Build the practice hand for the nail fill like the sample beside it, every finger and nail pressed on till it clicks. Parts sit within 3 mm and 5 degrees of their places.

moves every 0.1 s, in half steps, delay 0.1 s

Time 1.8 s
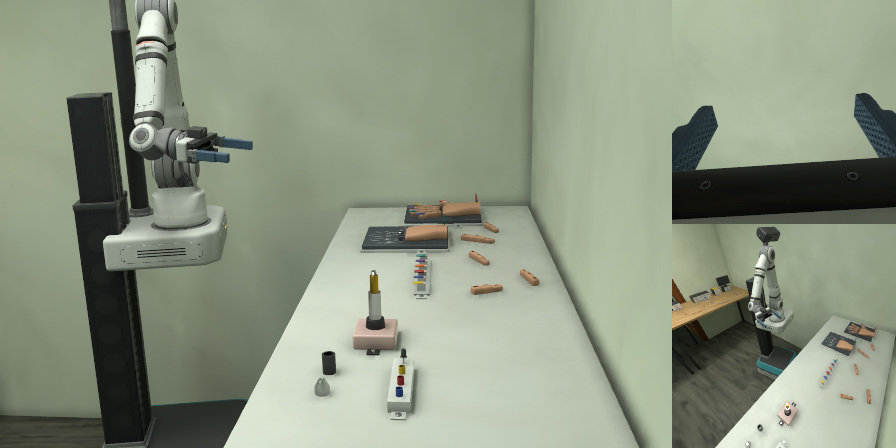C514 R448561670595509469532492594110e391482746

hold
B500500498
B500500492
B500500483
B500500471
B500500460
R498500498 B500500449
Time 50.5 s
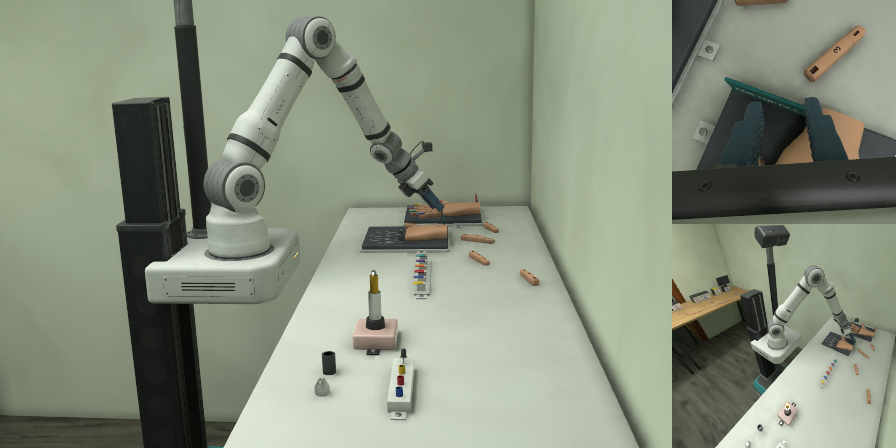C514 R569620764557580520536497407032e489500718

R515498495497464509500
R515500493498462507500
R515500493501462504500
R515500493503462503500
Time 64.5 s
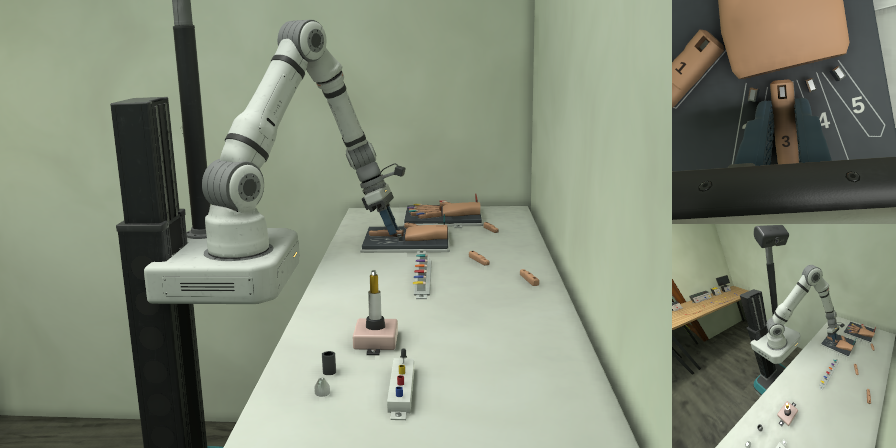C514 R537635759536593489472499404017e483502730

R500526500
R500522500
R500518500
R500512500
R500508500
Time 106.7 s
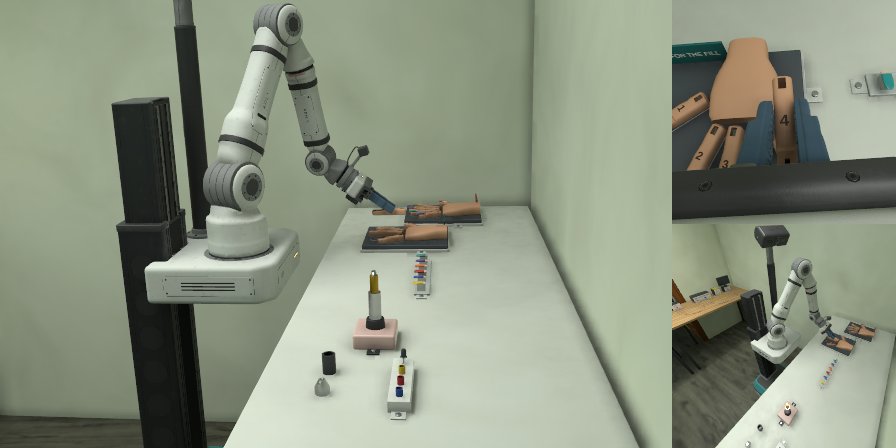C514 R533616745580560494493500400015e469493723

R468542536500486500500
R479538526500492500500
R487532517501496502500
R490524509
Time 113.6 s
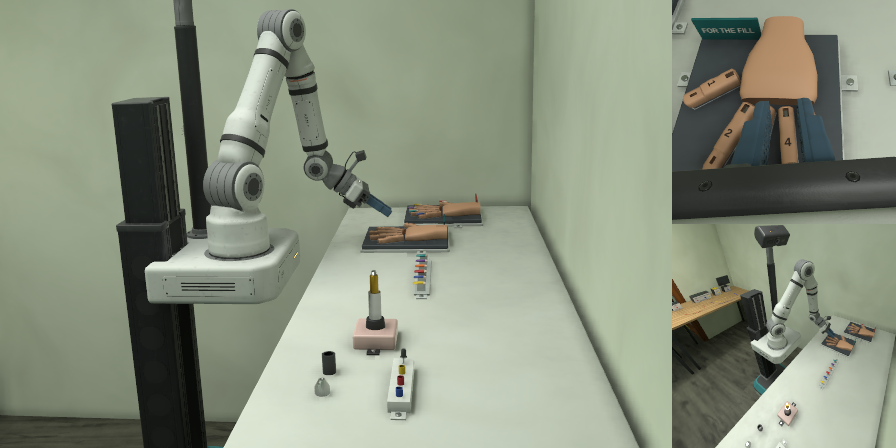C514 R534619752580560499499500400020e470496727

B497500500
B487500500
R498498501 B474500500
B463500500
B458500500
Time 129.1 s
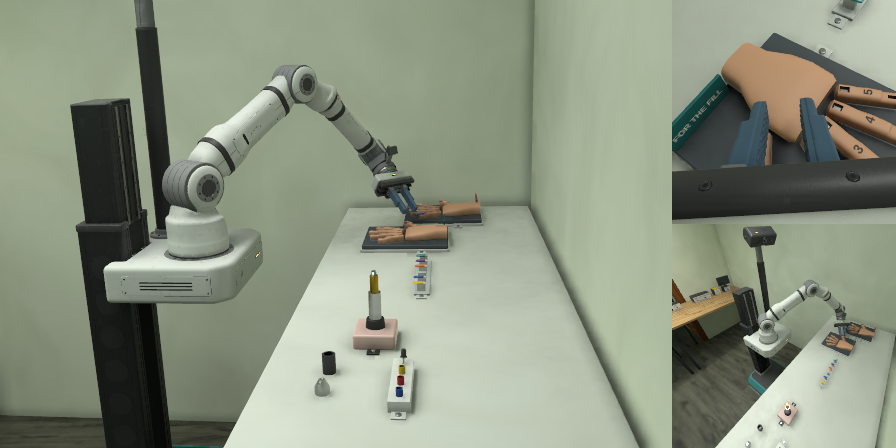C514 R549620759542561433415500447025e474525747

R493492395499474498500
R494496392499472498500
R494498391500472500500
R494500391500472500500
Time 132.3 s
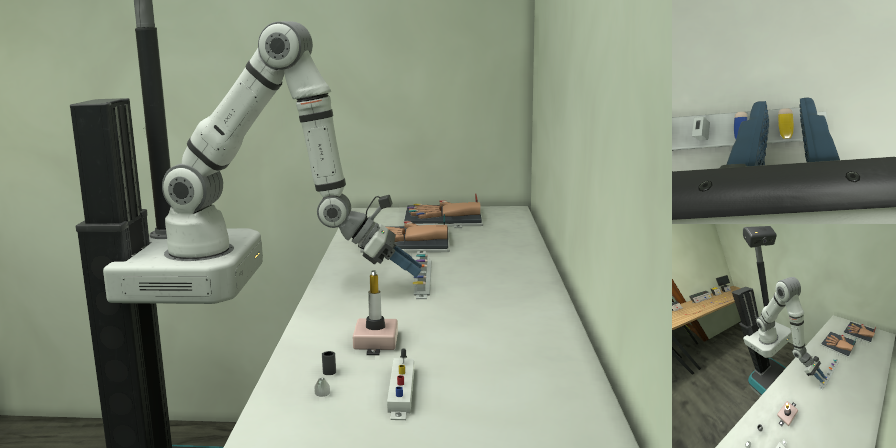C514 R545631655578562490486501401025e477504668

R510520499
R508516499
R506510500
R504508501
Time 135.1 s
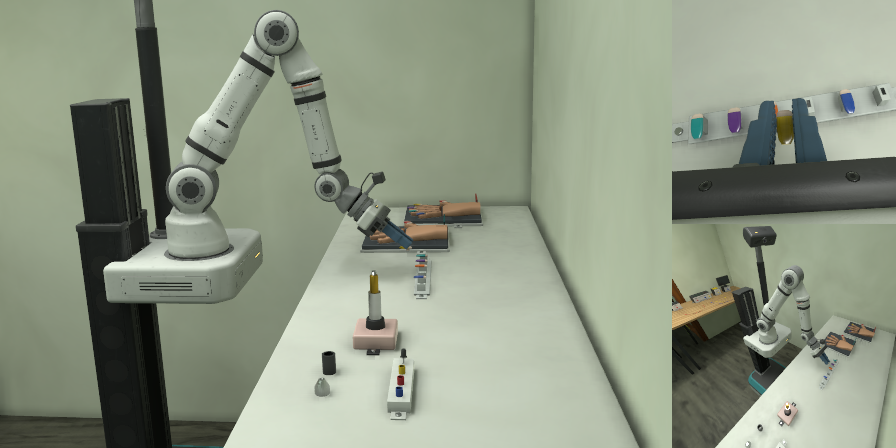C514 R541622690576562481475500403013e469497699

R482500611500512500500
R480500612500514500500
R480500612502514499500
R480500612502514499500
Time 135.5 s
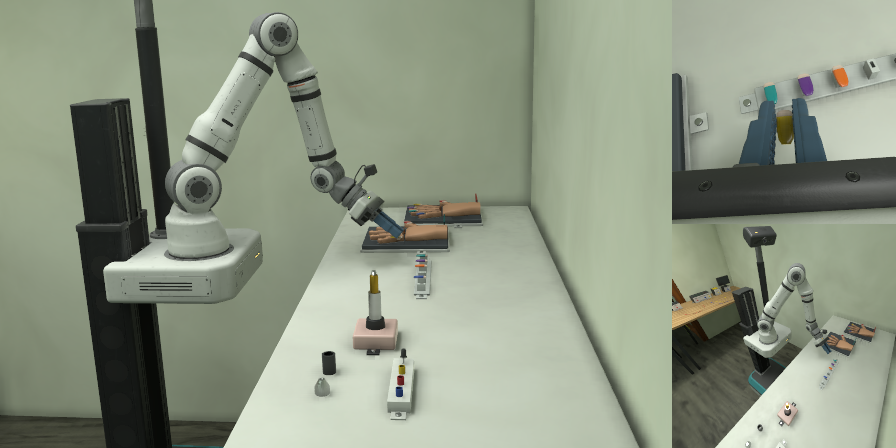C514 R537622713574562473466500406013e465498716

R482500611500514500500
R480500612500514500500
R480502612500512500500
R481502609501512502500
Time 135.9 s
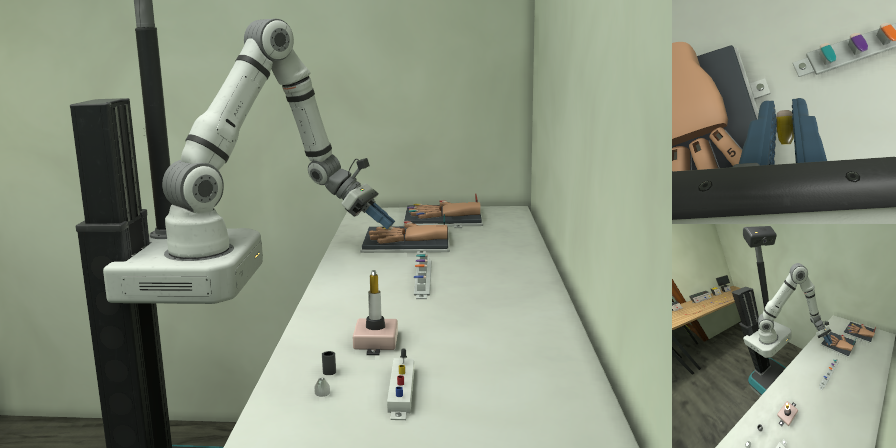C514 R532622736571561466457500410013e461502731

R482502607501512502500
R484502598501510502500
R485502589500508500500
R487504576
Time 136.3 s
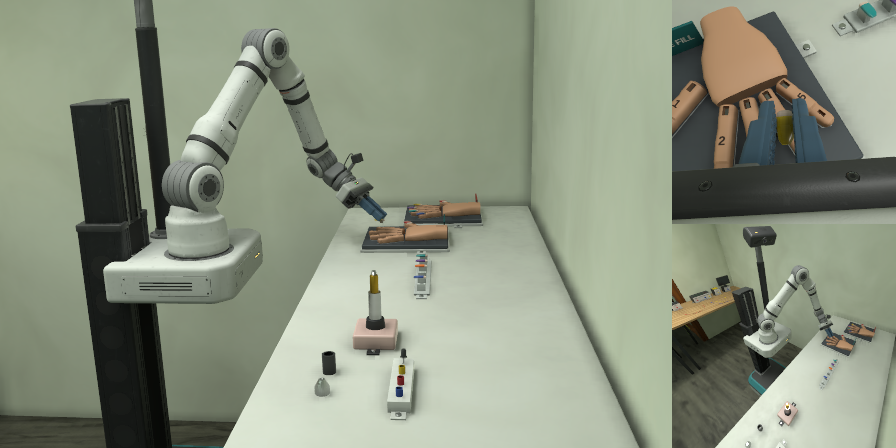C514 R529623757568562460450499413013e458508742

R490504566502504499500
R491506551
R494504540500502500500
R496506527
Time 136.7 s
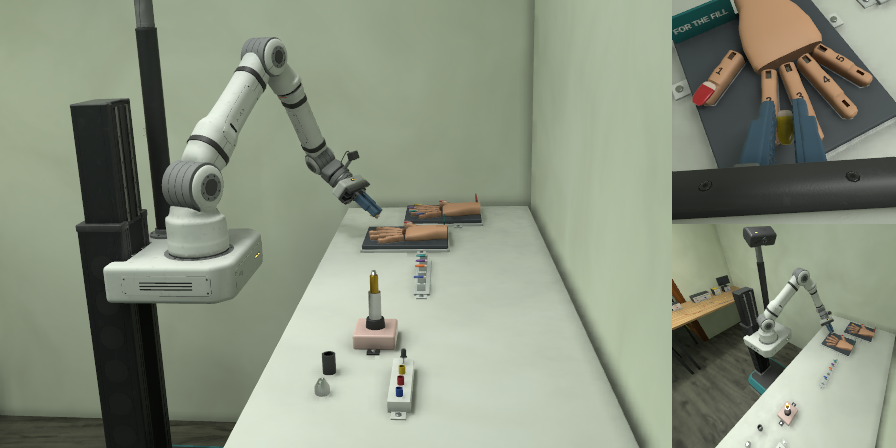C514 R527624770567562459448500415013e456513749

R497504518
R499504509
R499502504
hold
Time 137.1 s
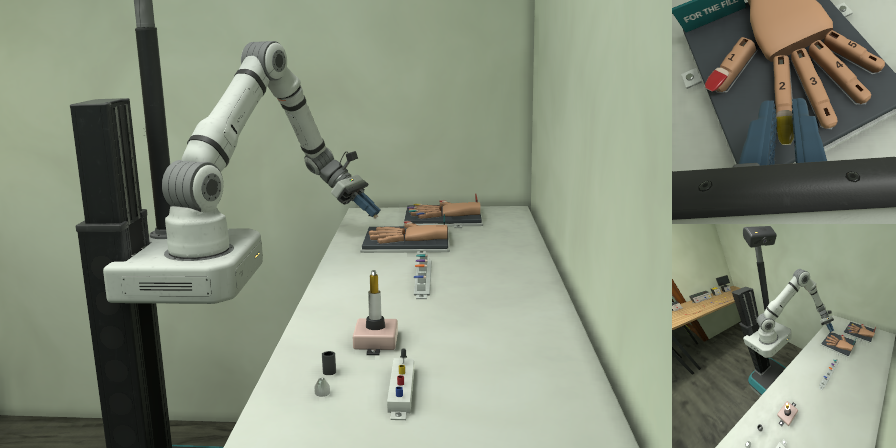C514 R526625773567562459448500415013e456514750

R499500503
hold
R500500500500502500500
hold
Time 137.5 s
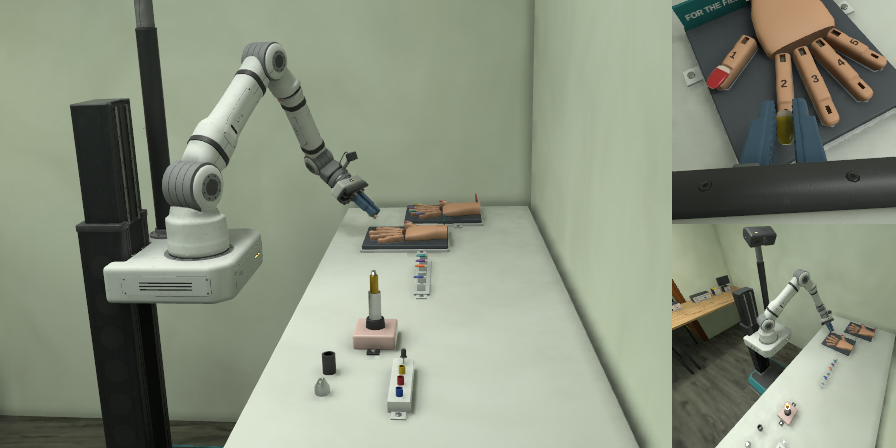C514 R526625774567562459448500415013e456514751

hold
R505502496
R511506494
R514512491501498497500
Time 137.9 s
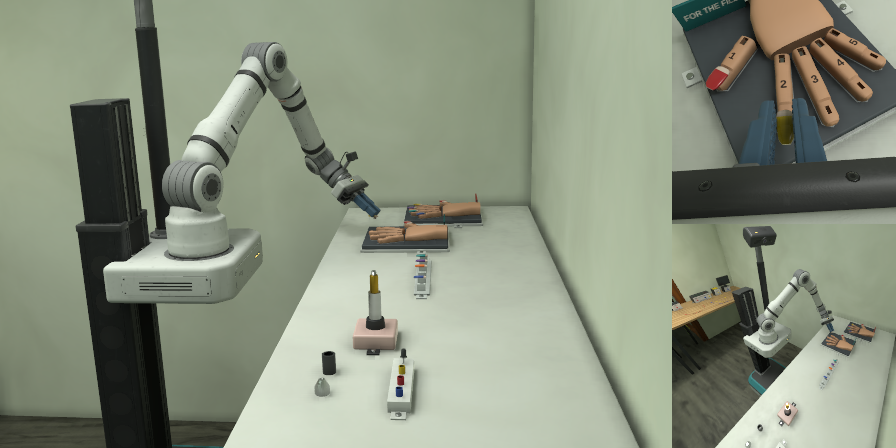C514 R527625773567562458447500415013e457515750

R514514491
R510514492
R509514495
R505512496
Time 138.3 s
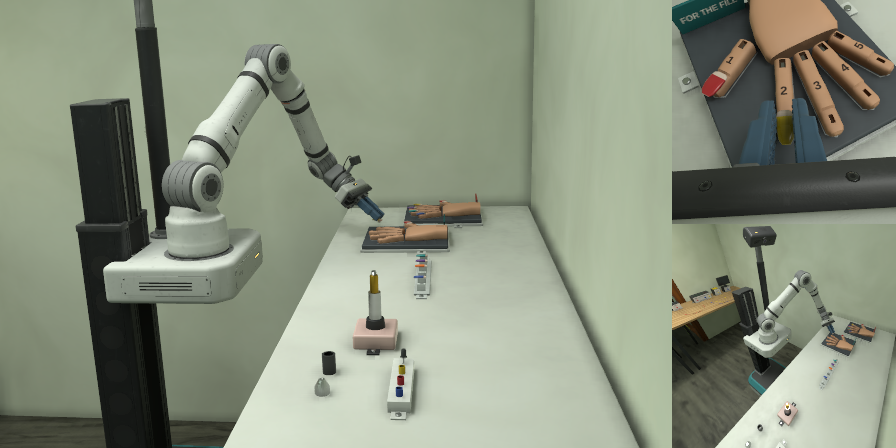C514 R529628772568561459448501415013e459516751

R504510499
R502508499
R502508499
R501506497
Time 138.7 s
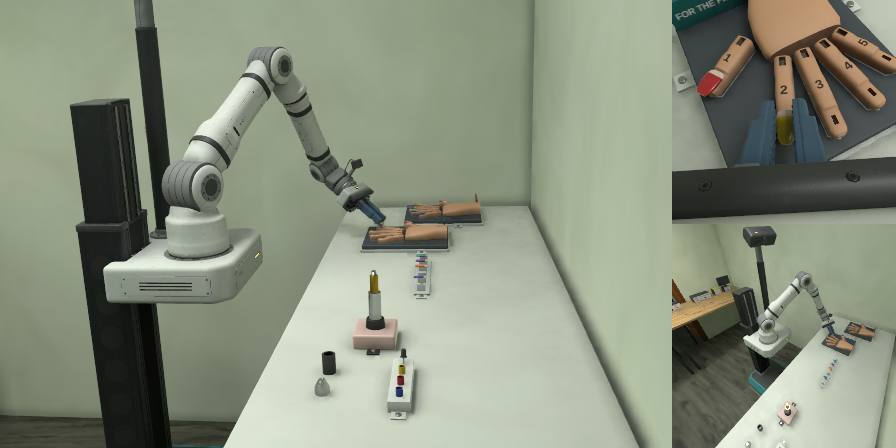C514 R530630771568561459448501415013e460518751

R501506497
R502506499
R500508500
R500510500
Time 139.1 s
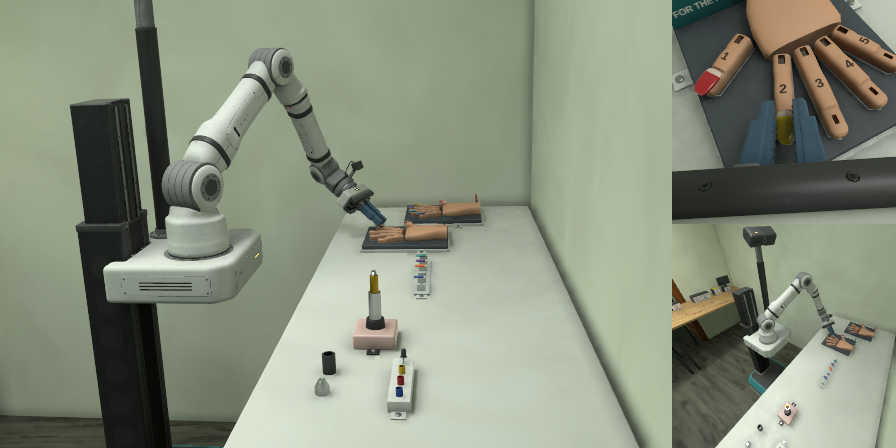C514 R530631771568561459448501415013e461519752

R500508500
R500510500
R500514500
R500518500
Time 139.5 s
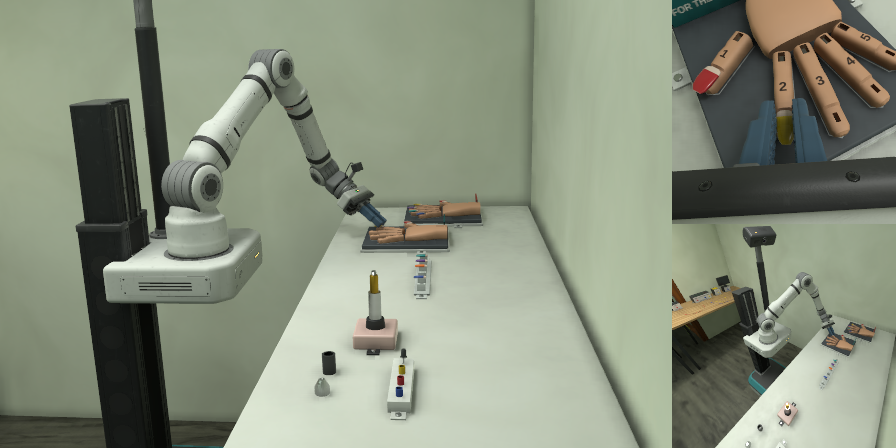C514 R530632771568560459447501415013e461519753

R500522500
R500524500
R500524500
hold
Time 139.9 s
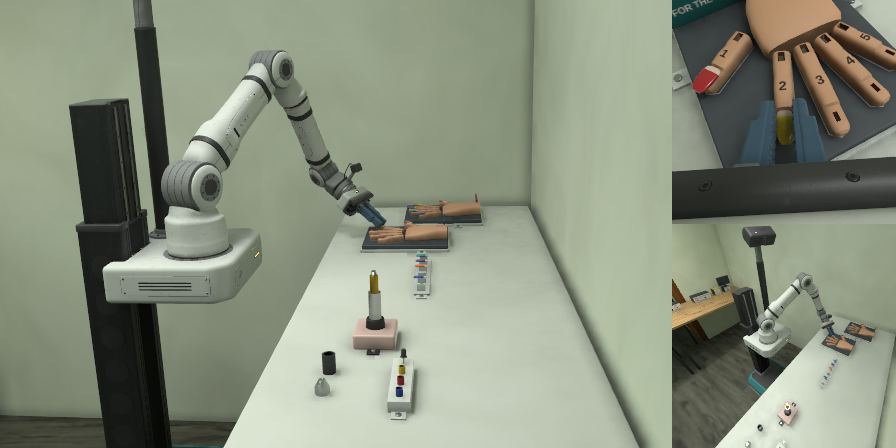C514 R530632771569559458447501415013e461520753

R500526500
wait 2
R500522500
R500518500
R500514500
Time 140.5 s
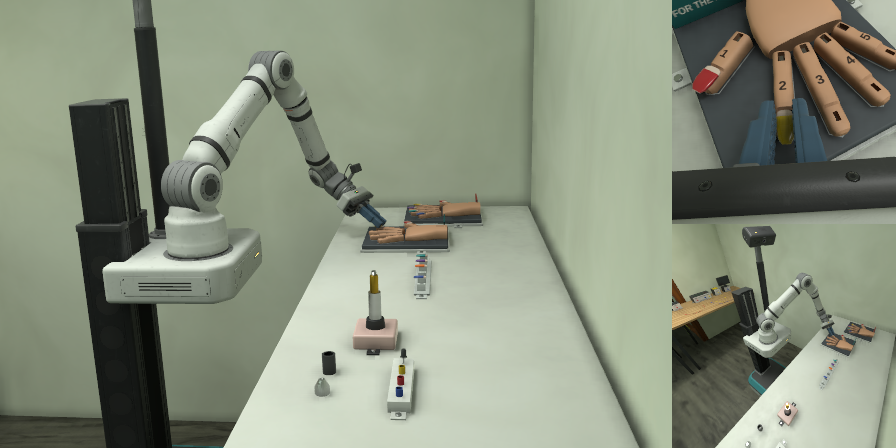C514 R530632771569559458448501415013e461520753

R500510500
R500506500
R500502500
R500500500
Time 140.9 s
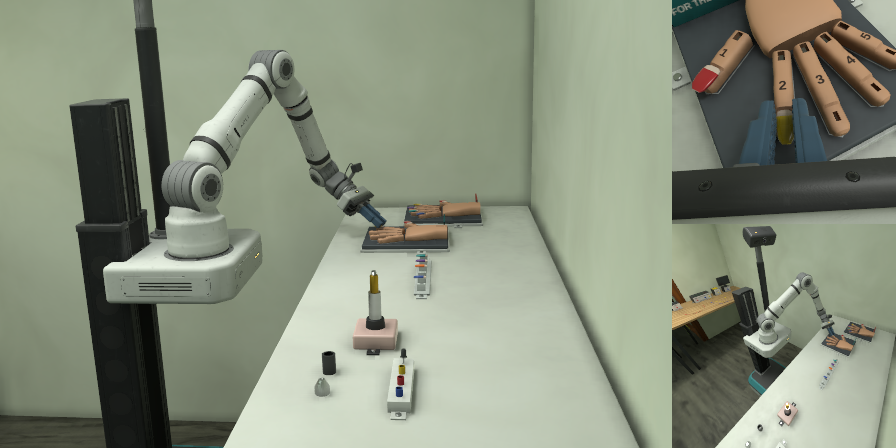C514 R530632771568560459448501415013e461519753

R500496500
hold
hold
hold
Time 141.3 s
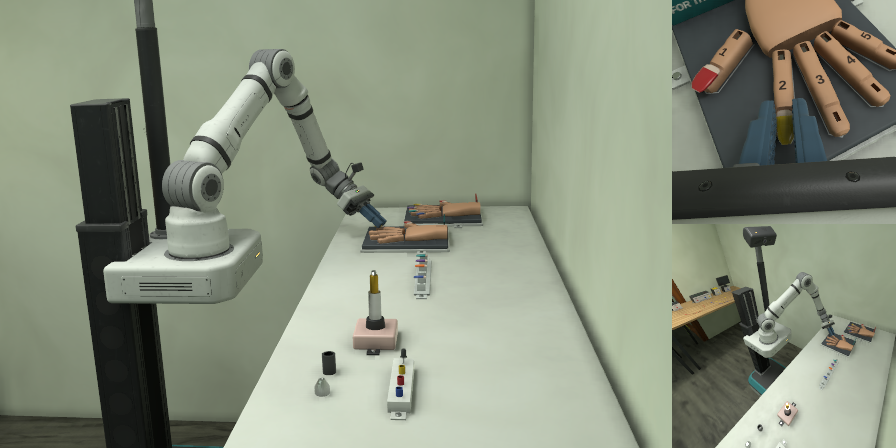C514 R530632771567561459448501415013e461519752

R500496500500500500510
R500496500500500500507
hold
hold
hold
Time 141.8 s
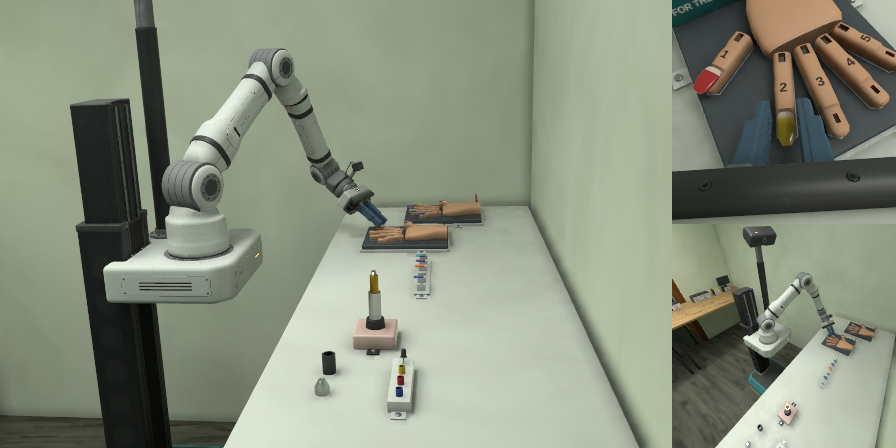C514 R530632771567561459448501415020e461518752

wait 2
R500492500
R499484498
R501474489
R505472477500498500505
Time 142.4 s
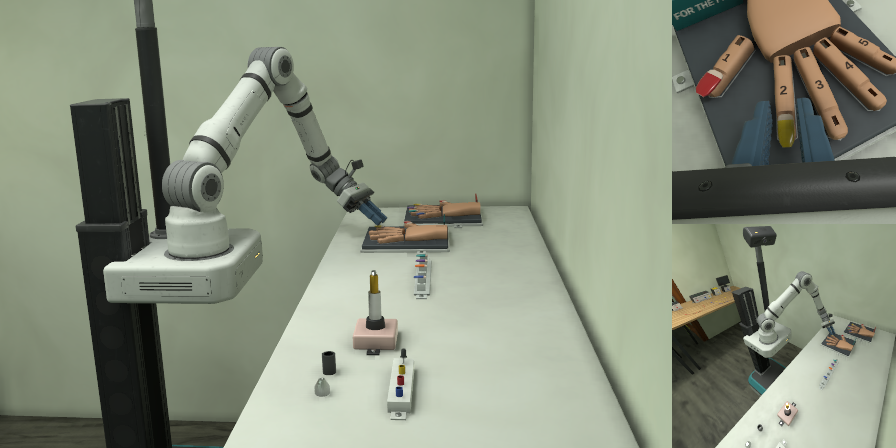C514 R530629770567561459448501415020e460516750

R511474463500494500500
R512480448500492500500
R516486434500492500500
R519488424499490498500
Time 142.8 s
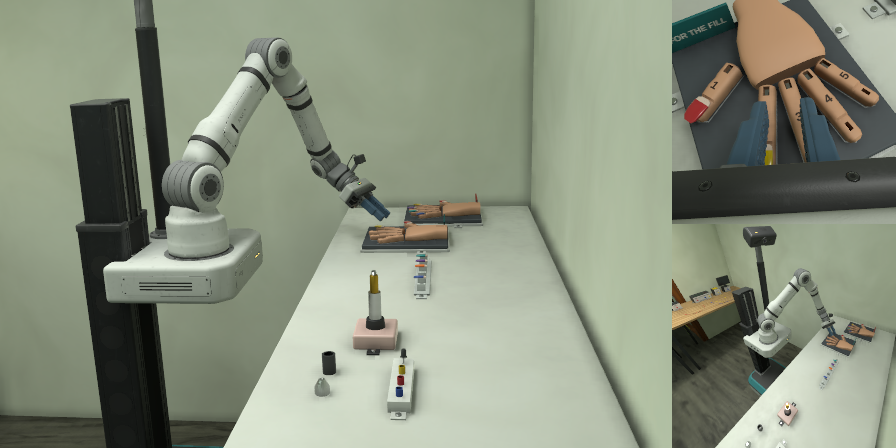C514 R533624760569561462452501412025e460510743

R522492413499486498500
R524494406500484500500
R524496400498482501500
R526498399498480501500
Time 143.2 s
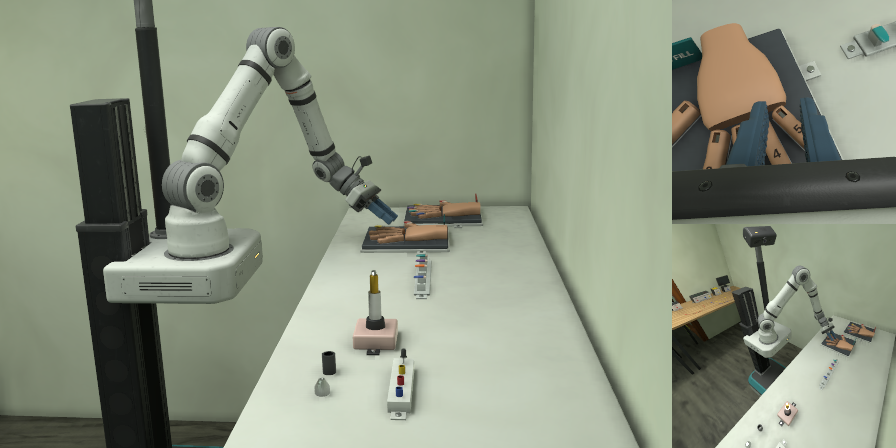C514 R538623742573561470462501407025e463504731

R525500397500480500500
R525502397500480500500
R525504401498482501500
R523506408497484499500
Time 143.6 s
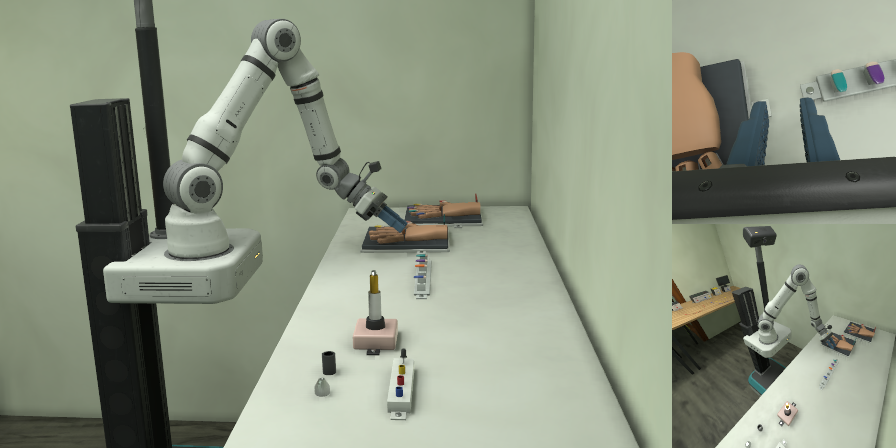C514 R543624721576562481475500403025e468501716

R521508417499486498500
R518508427500488500500
R516510438500490500500
R514512447
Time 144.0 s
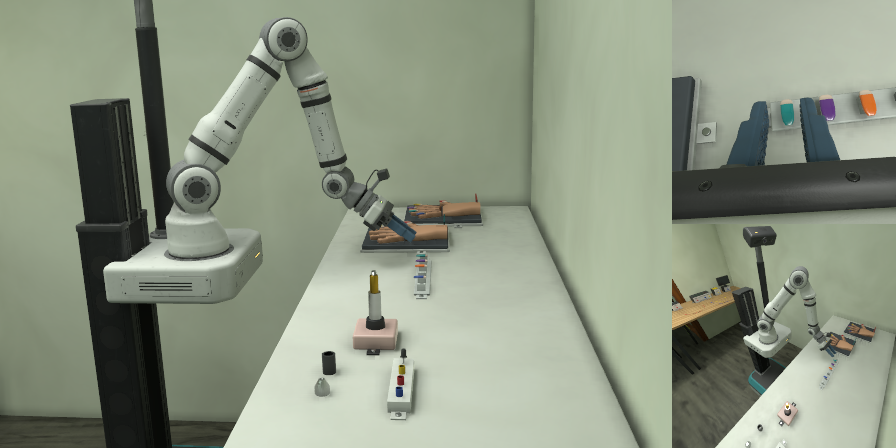C514 R546625707578561487483500401025e472500707

R512514458500496500500
R508512468
R506508479498498501500
R504506486
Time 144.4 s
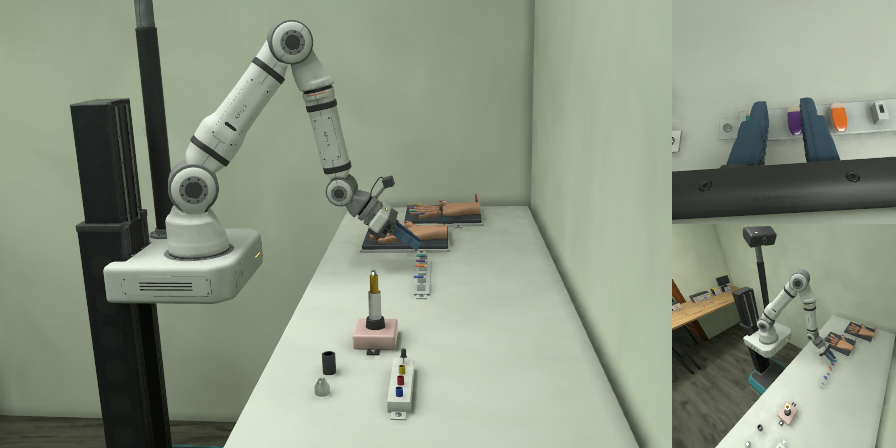C514 R549628698578562489486500401025e477502699

hold
hold
R499500498
hold
hold
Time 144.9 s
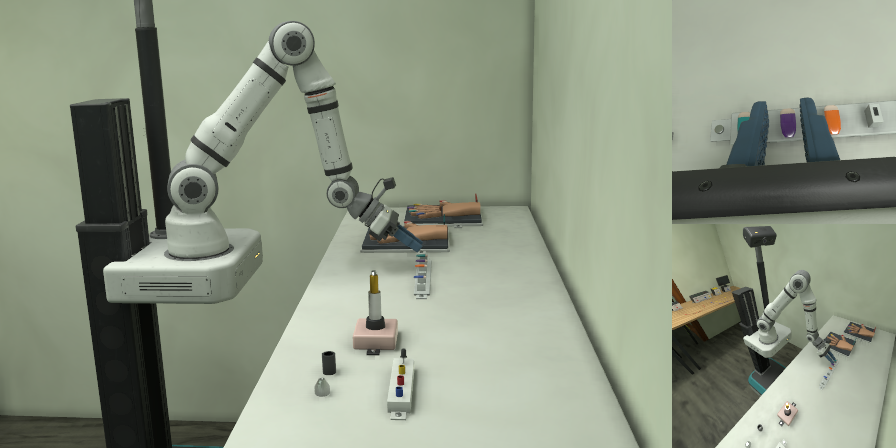C514 R549629697578562489486500401025e478503699

hold
R504506499
R508514498502500499500
R511522496
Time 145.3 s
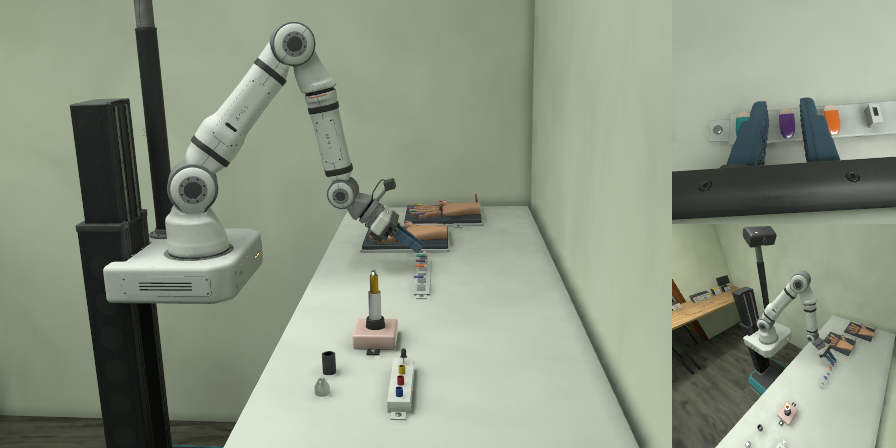C514 R550630697578562489486500401025e479504699

R512522498
R510520499
R508514499
R506510498
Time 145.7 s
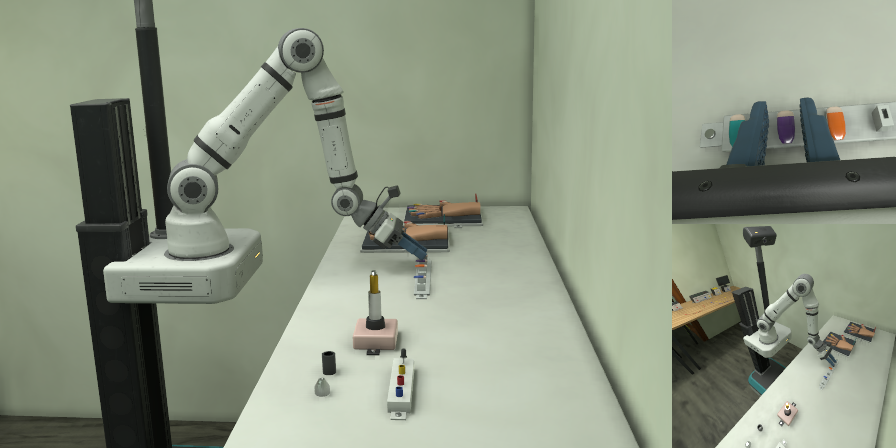C514 R552634697578561490486501401025e483507699

R504506499
R502504499
hold
hold
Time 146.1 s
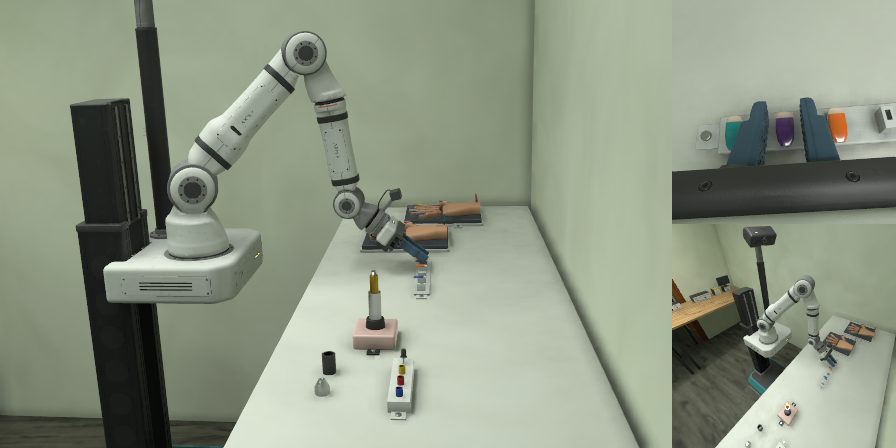C514 R552635696578561490486501401025e484509699

R500498500500500500475
hold
hold
hold
hold
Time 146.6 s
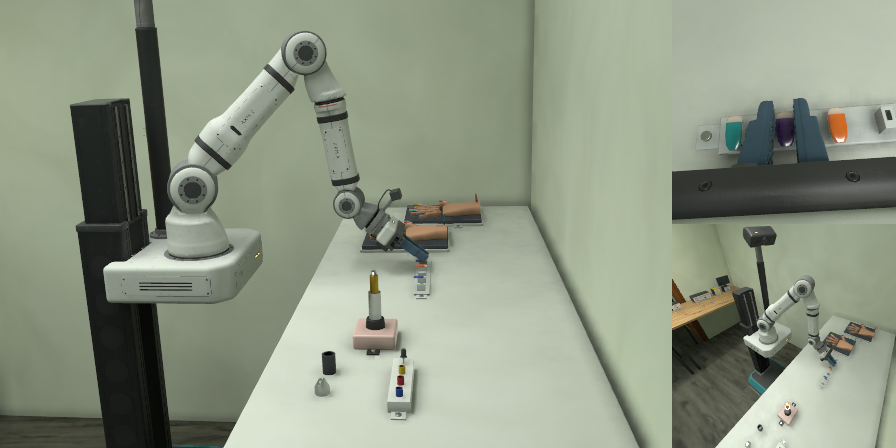C514 R553635696578561490486501401014e484508699

hold
R498492501
R499482503
R497470505
R494464513
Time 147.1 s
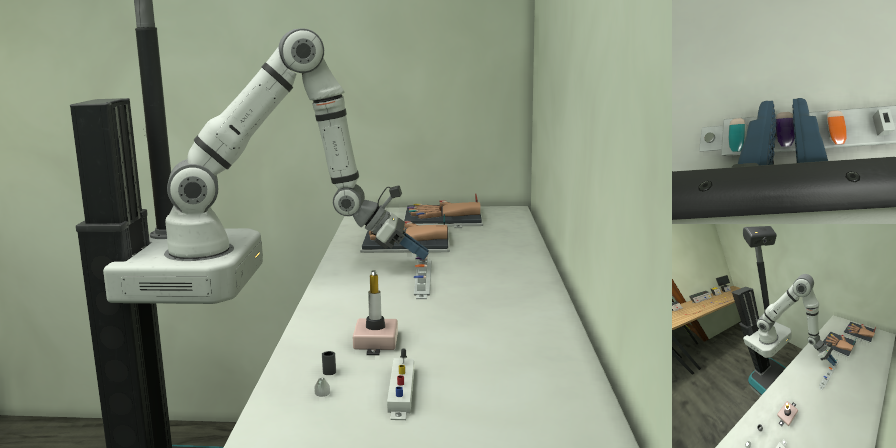C514 R552632697578561490486501401014e481506699

R488464527500502500500
R480466542
R474470557500502500500
R467476567500504500500
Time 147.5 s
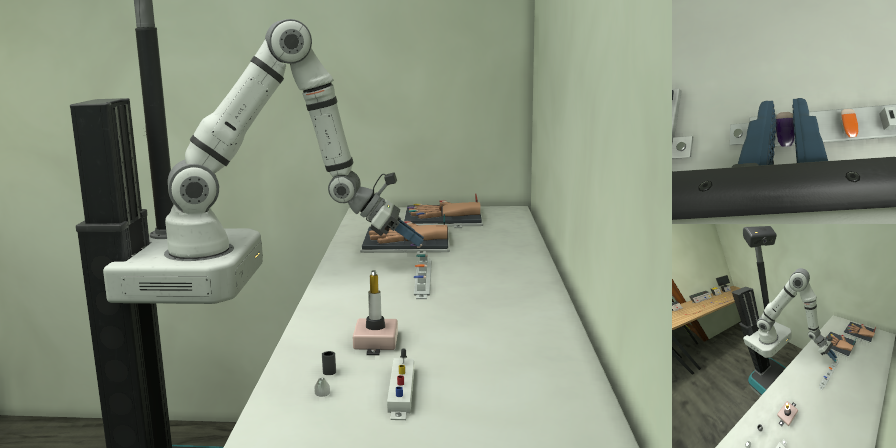C514 R549625705578561489485500401014e474500703

R461484580500506500500
R458490590500506500500
R457494594500506500500
R456496596500506500500
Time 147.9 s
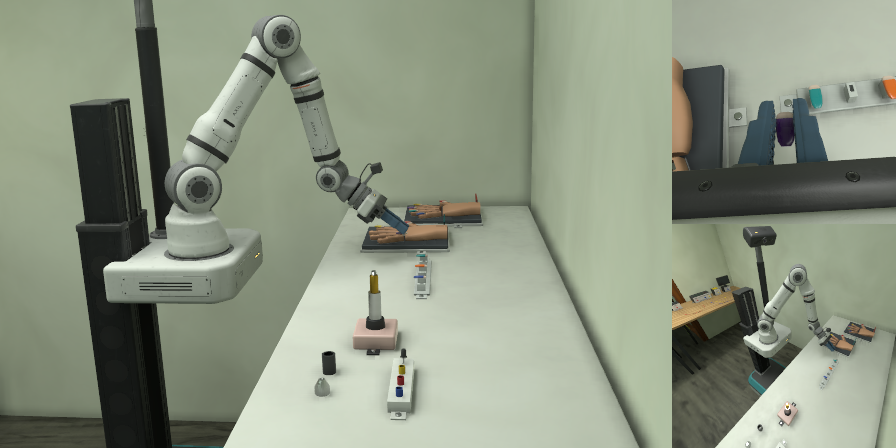C514 R541622720578561485481500402014e468499712

R454500597500506500500
R454500597500506500500
R458502591501506502500
R460502585501506502500
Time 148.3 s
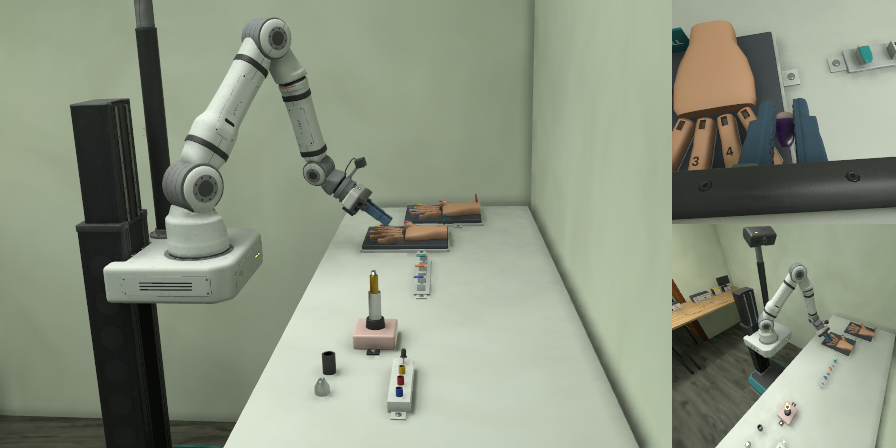C514 R532622739577561482477500403014e461500725

R464502577500506500500
R468504569
R473506559500502500500
R478506547
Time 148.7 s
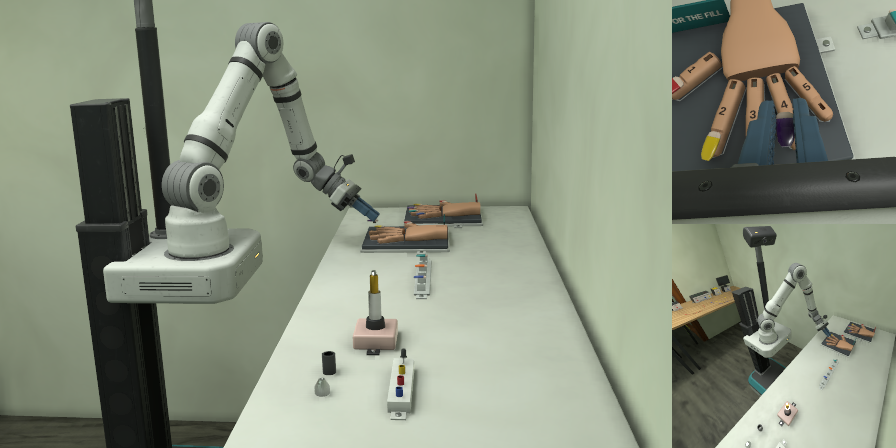C514 R524623756576561479473500404014e455503737

R483504537
R486504528
R491504518
R495504512
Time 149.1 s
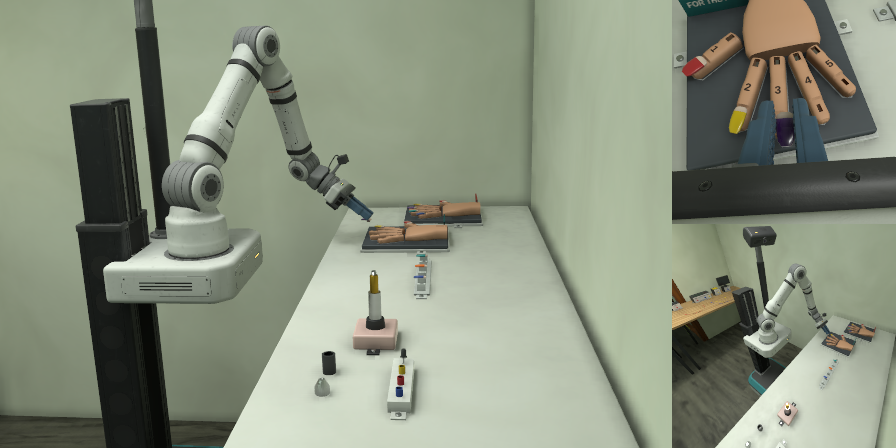C514 R521624762576561479473500404014e453505741

R498504507500502500500
hold
hold
R500500500
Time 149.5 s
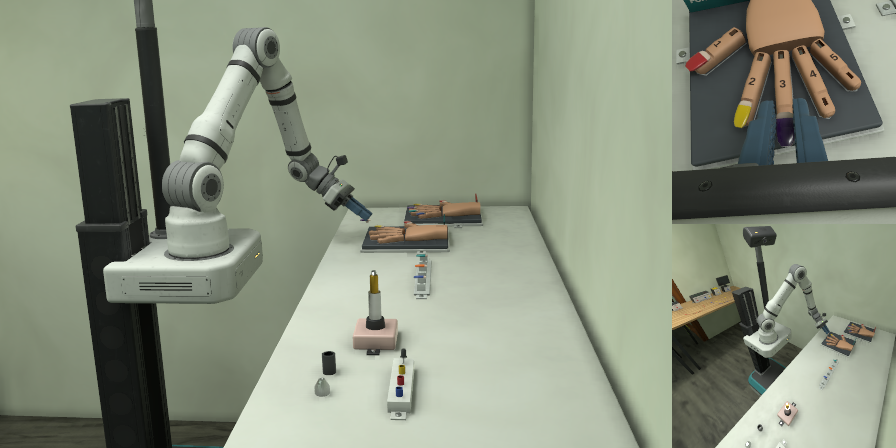C514 R521625763576561478472500404014e453505742

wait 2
R504502501
R510506499
R516512497500498500500
R517514494
